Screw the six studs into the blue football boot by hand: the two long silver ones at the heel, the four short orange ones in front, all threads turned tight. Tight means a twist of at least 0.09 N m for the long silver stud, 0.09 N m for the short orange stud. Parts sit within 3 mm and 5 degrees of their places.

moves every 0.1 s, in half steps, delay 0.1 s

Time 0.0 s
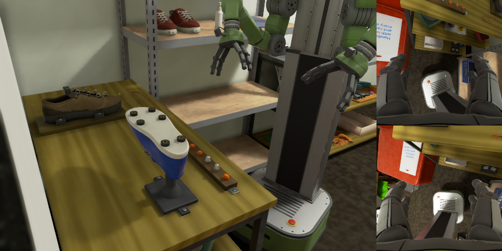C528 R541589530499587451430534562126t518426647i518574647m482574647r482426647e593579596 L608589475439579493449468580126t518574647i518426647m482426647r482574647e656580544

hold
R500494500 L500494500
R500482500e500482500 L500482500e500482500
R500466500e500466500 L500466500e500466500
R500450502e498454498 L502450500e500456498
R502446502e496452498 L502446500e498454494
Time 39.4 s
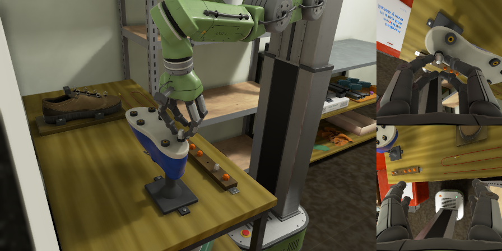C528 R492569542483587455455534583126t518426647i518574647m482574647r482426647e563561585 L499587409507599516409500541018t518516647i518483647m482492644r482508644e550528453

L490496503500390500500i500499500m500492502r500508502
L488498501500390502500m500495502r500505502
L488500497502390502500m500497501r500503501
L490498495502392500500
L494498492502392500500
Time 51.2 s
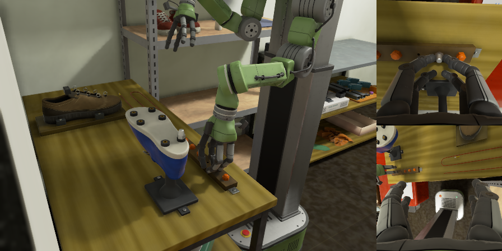C528 R492569542482587454455534583126t518426647i518574647m482574647r482426647e563561585 L519627427485598491551500414011t519513647i518486647m482488646r482513646e584567486

Lt500489495i500515493m500512494r500487494
Li500516493m500509496
L502496500t500489496i500516494
L500492500r500493497
L500486500
L500480502498496500500
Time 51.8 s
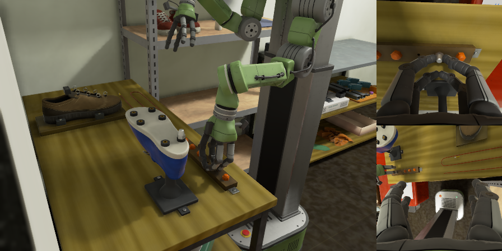C528 R492569542483587455455534583126t518426647i518574647m482574647r482426647e563561585 L519627427485598491551500414009t519512646i518487646m482494643r482506643e584567486

L504468500500480500500
L504454498500462500500
L506434496500442500500
L508416496500428500500
L510398495500422500500
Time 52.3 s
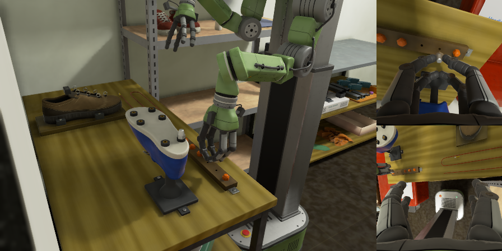C528 R492569542483587455455534583126t518426647i518574647m482574647r482426647e563561585 L520617427488598487571500430009t519512647i518487647m482494643r482506643e584566486

L512386495502420500500
L510382495502420500500
L504384494502420500500
L485394481500420500500
L464408464500420500500
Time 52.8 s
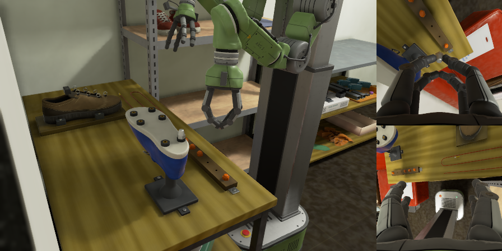C528 R492569542483587454455534583126t518426647i518574647m482574647r482426647e563561585 L522589425498598482600501493009t519512647i518487647m482494643r482506643e576560481

L443442447502422498500
L430472436502422500500e418426436
L422494430500422500500e414440433
L422504430498422502500e416444433
L429508440498426502500
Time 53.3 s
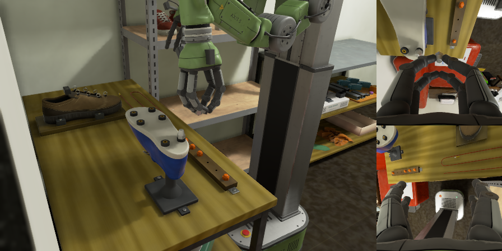C528 R492569542482587454455534583126t518426647i518574647m482574647r482426647e563560585 L508576411511598487580499560009t519512647i518487647m482494643r482506643e557541465

L437504449498434504500
L454502463498452504500
L471502476498470502500
L487502491498488502500
L496498498
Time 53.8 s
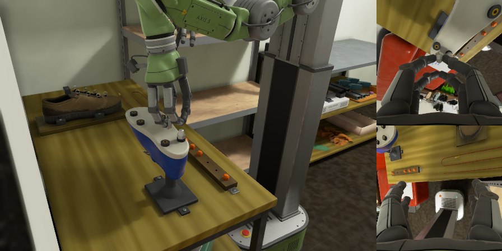C528 R492569542482587455455534583126t518426647i518574647m482574647r482426647e563561585 L493577399517598494541499591009t519512647i518487647m482494643r482506643e541530452

L502498502498500502500
L502498502
hold
hold
hold
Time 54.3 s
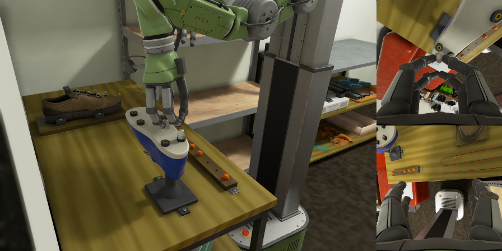C528 R492569542483587455455534583126t518426647i518574647m482574647r482426647e563561585 L493577399516598493539500592009t519512647i518487647m482494643r482506643e541531452

L500510502
L500520502
L500526502
L500526500
L500522500
L502514502
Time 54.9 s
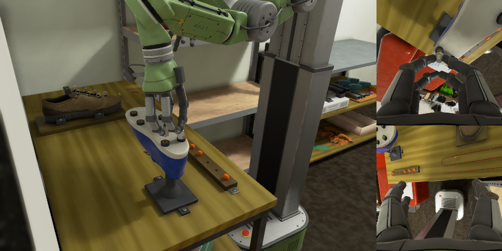C528 R492569542482587455455534583126t518426647i518574647m482574647r482426647e563561585 L492583399516598493539500592009t519512647i518487647m482494643r482506643e541533452

L502508502
L502506502
L502506502
L502504502
L502504502
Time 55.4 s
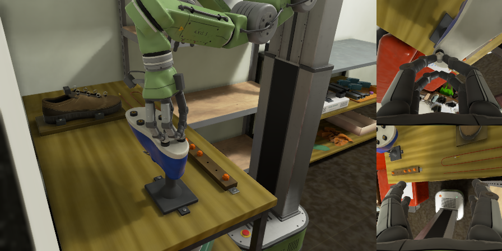C528 R492569542482587454455534583126t518426647i518574647m482574647r482426647e563561585 L492586399516598493539500592008t519513647i518488646m482494643r482506643e541534452

hold
hold
L502504500500518500500t500484492i500519491m500513494r500487494
L500502498500540500500t500483492i500521490m500514493r500486493
L498502494500572498500
L494502492500598498500
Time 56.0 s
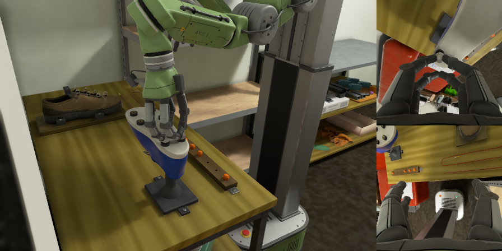C528 R492569542482587454455534583126t518426647i518574647m482574647r482426647e563561585 L492586398514599490556501583008t519512647i518488646m482494643r482505643e542535453

L492502492500614500500
L490502495500618500500
L488502499498616498500
L488502501498616498500
L488502503498616500500
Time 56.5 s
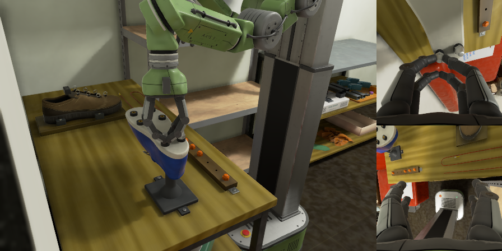C528 R492569542483587454455534583126t518426647i518574647m482574647r482426647e563561585 L489586396501599483600500508008t519512647i518488646m482494643r482505643e546539456

L488502507500618500500
L488502509500618500500
L491502511498616500500
L493502512498616500500
L495502514498616500500
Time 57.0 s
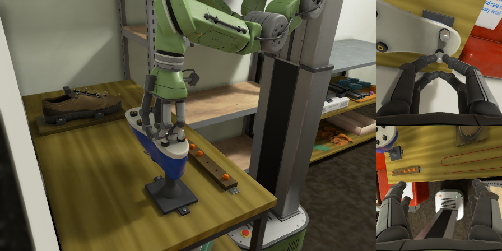C528 R492569542482587454455534583126t518426647i518574647m482574647r482426647e563561585 L485586398486598490558500419008t519512647i518488646m482494643r482505643e550540455

L499502514498616500500
L501502516500616500500
L503502516500618498500
L507502514500618498500
L509500512498616500500
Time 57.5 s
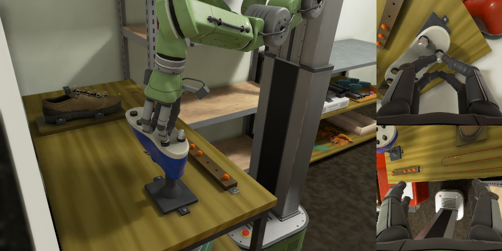C528 R492569542482587454455534583126t518426647i518574647m482574647r482426647e563561585 L485586402484598507460500408008t519512646i518488646m482494643r482505643e549534452

L511498511500614500500
L511496509500602500500
L510496507500586500500
L506496506500552500500
hold
